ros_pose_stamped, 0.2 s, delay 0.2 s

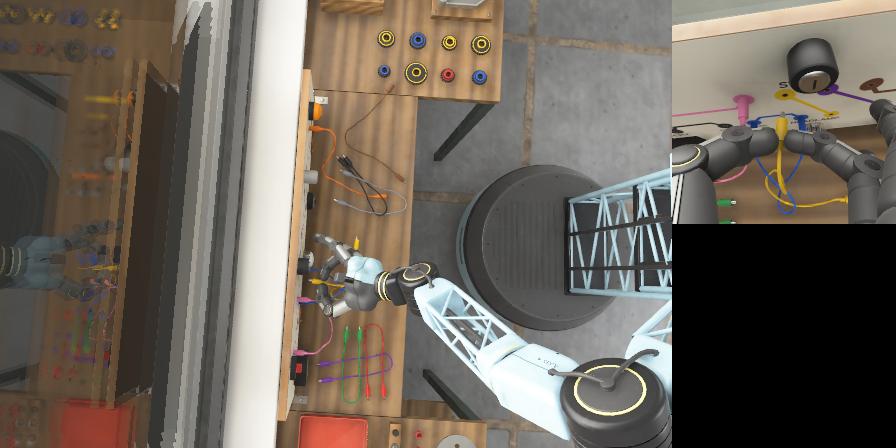R 818 136 178, 73 -3 -68, -16 -98 -13, 4, tips 0 -17 158, 30 93 176, 0 10 161, -30 94 177. Base. Camera 793 118 1467, 0 -9 -100, -100 -3 1
pose: {position: {x: 0.8182, y: 0.1359, z: 0.1778}, orientation: {x: -0.912, y: 0.098, z: -0.398, w: 0.028}}
gripper: {position: 0.0037}
thumb: {thumb_x: 0.0000, thumb_y: -0.0171, thumb_z: 0.1584}
index: {index_x: 0.0303, index_y: 0.0934, index_z: 0.1763}
middle: {middle_x: 0.0000, middle_y: 0.0099, middle_z: 0.1609}
ring: {ring_x: -0.0303, ring_y: 0.0937, ring_z: 0.1768}
base: {forward: 0.0000, left: 0.0000, turn_left: 0.000}

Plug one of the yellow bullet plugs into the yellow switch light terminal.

pose: {position: {x: 0.8320, y: 0.1313, z: 0.1743}, orientation: {x: -0.914, y: 0.103, z: -0.391, w: 0.029}}
gripper: {position: 0.0000}
thumb: {thumb_x: 0.0000, thumb_y: -0.0031, thumb_z: 0.1494}
index: {index_x: 0.0303, index_y: 0.0910, index_z: 0.1781}
middle: {middle_x: 0.0000, middle_y: -0.0131, middle_z: 0.1448}
ring: {ring_x: -0.0303, ring_y: 0.0910, ring_z: 0.1783}
base: {forward: 0.0001, left: 0.0000, turn_left: -0.001}
